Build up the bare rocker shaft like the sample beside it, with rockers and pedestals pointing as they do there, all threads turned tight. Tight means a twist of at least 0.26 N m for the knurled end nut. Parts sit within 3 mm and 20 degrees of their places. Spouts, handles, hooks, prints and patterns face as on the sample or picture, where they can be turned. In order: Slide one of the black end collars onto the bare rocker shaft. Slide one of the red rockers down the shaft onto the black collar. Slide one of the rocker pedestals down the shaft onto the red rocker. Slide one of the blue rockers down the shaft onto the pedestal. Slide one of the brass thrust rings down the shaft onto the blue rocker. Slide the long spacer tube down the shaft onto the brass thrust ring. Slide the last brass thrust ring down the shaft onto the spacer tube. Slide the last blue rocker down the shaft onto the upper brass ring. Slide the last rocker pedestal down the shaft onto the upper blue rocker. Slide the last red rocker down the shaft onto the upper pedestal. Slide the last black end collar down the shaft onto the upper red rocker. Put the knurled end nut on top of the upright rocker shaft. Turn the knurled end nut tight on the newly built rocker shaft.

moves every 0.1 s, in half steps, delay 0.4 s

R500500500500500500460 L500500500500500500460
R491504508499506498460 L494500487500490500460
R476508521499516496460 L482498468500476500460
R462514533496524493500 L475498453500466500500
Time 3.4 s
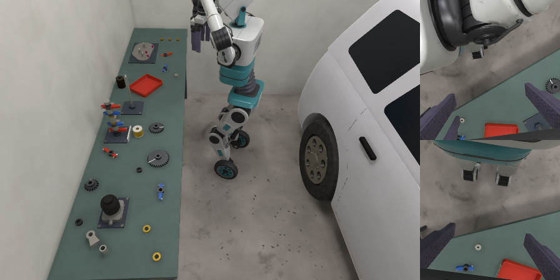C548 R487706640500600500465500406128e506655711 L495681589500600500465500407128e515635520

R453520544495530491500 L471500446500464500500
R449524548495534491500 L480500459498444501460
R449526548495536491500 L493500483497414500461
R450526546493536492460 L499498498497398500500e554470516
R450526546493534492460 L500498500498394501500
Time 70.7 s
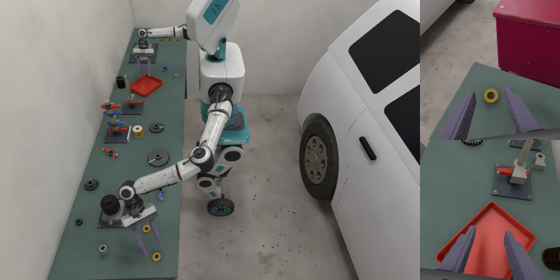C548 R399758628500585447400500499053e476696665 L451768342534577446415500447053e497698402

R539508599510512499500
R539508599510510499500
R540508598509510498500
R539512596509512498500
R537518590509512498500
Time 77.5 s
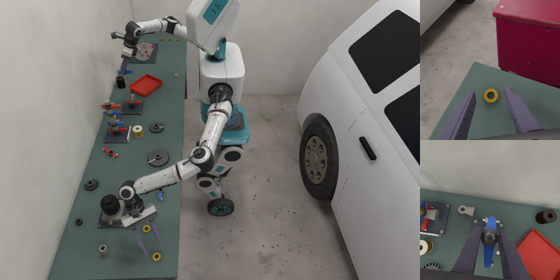C548 R382714570462593498496500600031e445673632 L451768342534577446415500447053e497698402

R504520502
R501528502
R500534500
R500550500
R500566500
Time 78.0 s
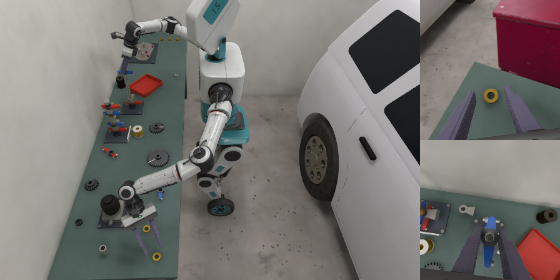C548 R382716570463593498496501600031e445675633 L451768342534577446415500447053e497698402

R500582500
R500590500 L502504499
R500592500 L506520492
R500590500 L509540486
R500584500e501532502 L510546484
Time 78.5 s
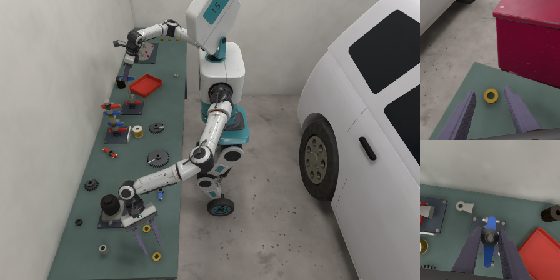C548 R382730570463593498496501600031e445682635 L451768342534577446415500447053e497698402

R500570500e499526496 L510542484
R500544500e498518494 L508530488
R500520500e499504498 L503520495
R500504500500500500500e499500496 Le497502500
hold
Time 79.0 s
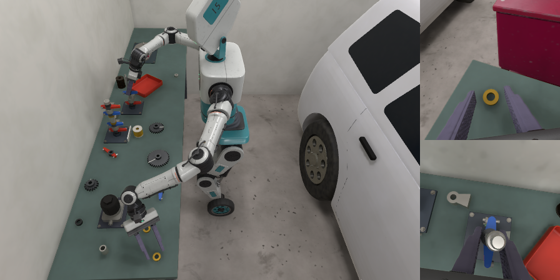C548 R382755570463593498496501600031e445693636 L453776339534577446416500446053e495701403

hold
R500500500500500500514 L502502499500500500460
L502500499500500500460
L500500500500500500460
hold
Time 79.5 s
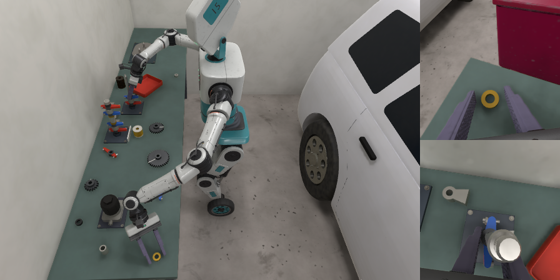C548 R382759570463593498496500600031e445693636 L454780338534577446415500447053e495701404

L500500500500500500460
L500500500500500500490
L500500500500500500490
L500500500500500500490
hold
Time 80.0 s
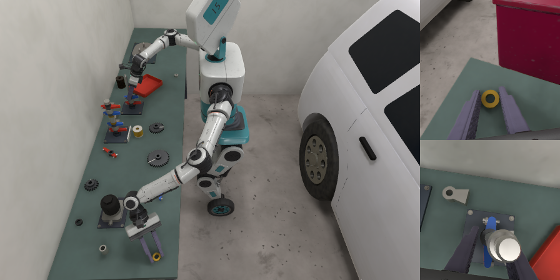C548 R382759570463593498496500600045e445693636 L454780338534577446415500447031e495701404

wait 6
R518482500 L493478514500504500500
R540462503 L487456530500510500500
R557450514 L477448552500518500500
R562448528 L464450571500524500500
R535452558 L456456584499528498500
R500464582 L456462589499528498500
R483494592 L457464591500528500500
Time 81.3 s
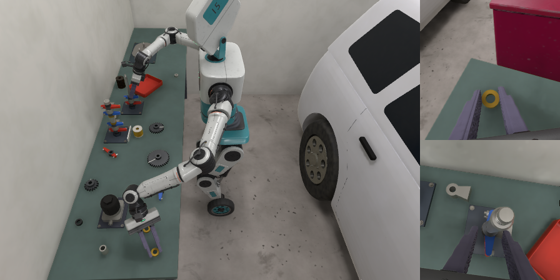C548 R390752571462593498496500600045e448690640 L451772344529577443411500454031e500697401

R478524594 L454468591502530499500
R484538597 L453470592502530499500
R494540599 L453472595502530499500
R502536599e560504544 L456472595500532500500
R507530595 L457472594500532500500
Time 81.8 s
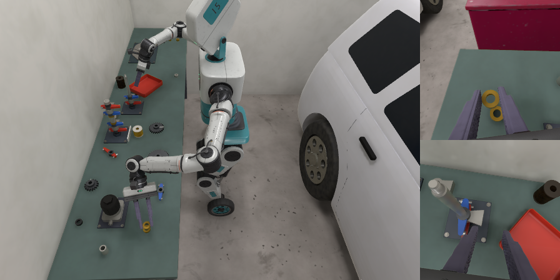C548 R391747592463593498496501600045e460689654 L439761369512576436402499480031e503695401

R507520581 L457470594500530500500
R507516563 L458470595500530500500e465500509
R505508536 L461472595502532499500e462496512
L463470597502532499500e455496516
L463470597500532500500
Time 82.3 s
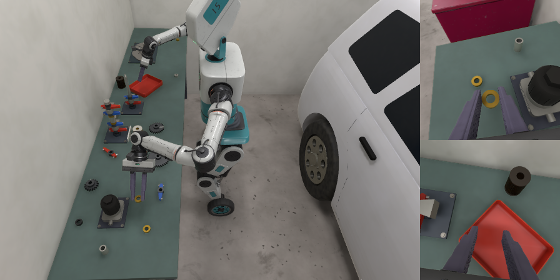C548 R392756618463593498496501600045e476691666 L427753395493576435401499510031e497696402

L464470598500532500500
L467468598502532499500
L468468600502532499500
L469468601500532500500e449476526
L469466601500534500500e450452528
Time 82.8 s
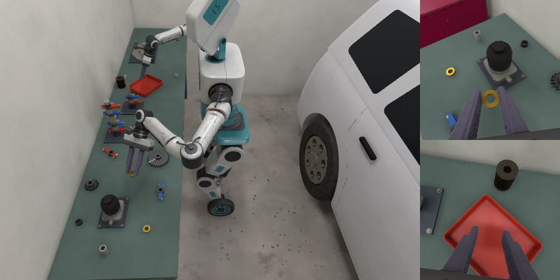C548 R392757623463593498496500600045e479692667 L416745422474576441408500540031e485695407

Re500498500 L474466600502534499500e454446532
L475468602502532499500e454446538
L475468602501532502500e456454541
L476468603501534502500e461468540
L476468603502534499500e460478543
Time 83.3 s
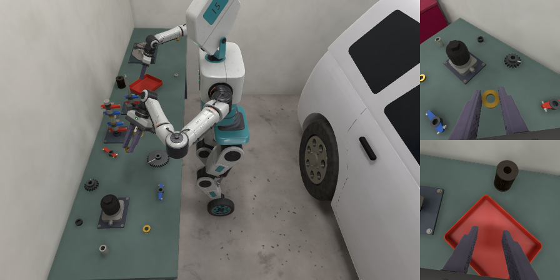C548 R392757623463593498496500600045e479691667 L408735450457576452426501567031e470687415

L475470605502534499500e460482548
L473472606500534500500e461482553
L476474606500534500500e465482552
L476474606501534502500
L476474606501534502500
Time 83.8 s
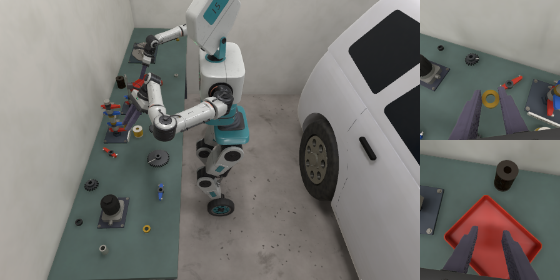C548 R392757623463593498496500600045e479691667 L402726479445577468450500587031e458678428

L476476606503534500500
L477476608503534500500
L477478608500534500500
L477480608498534501500
L477482608501534502500
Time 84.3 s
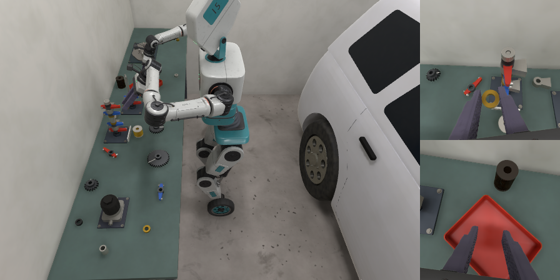C548 R392757623463593498496500600045e479691667 L395719509437577487481500598031e449674444

L477482608503534503500e488490553
L477484608501534502500e489494555
L477484608501536502500
L480490608501534502500
L481496602501532502500
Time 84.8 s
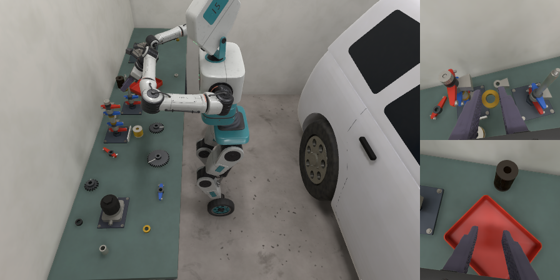C548 R392757623463593498496500600045e479691667 L389714539437577508513501599031e444672460

L483508584501528502500
L488518559501520502500
L493514528
L498504507
hold
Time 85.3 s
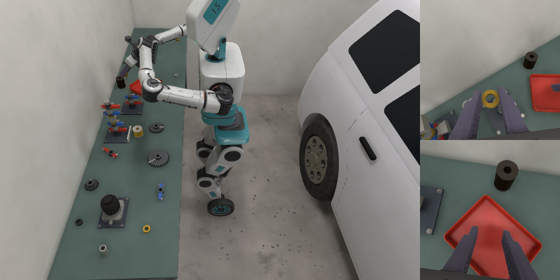C548 R392757623463593498496500600045e479691667 L384712567442577527542501591031e442673478

hold
hold
hold
L496512501
L491524502500502500500
L493530501
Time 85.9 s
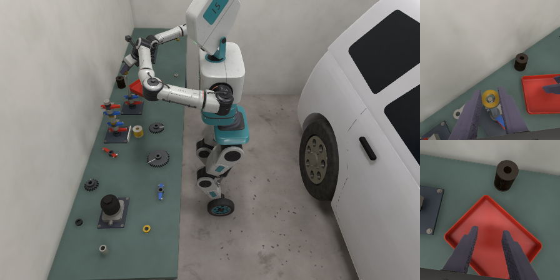C548 R392757623463593498496500600045e479691667 L383714571443576529546501589031e442675480

L497532500
L500544500
L500560500
L497574500
L500580500
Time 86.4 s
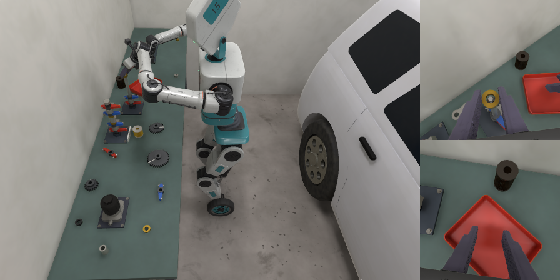C548 R392757623463593498496500600045e479691667 L382720571443576530547501588031e441678479

L500584500
L500582500
L500574500
L500562500
L500540500
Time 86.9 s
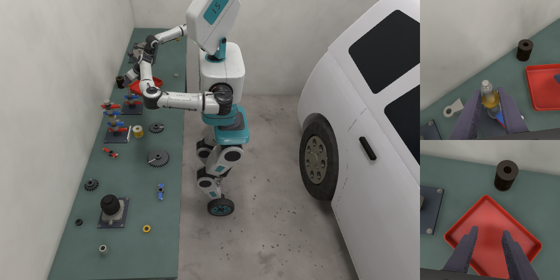C548 R392757623463593498496500600045e479691667 L382741571443576530547501589031e440689479

L500518500502500499516
L500506500
hold
hold
hold
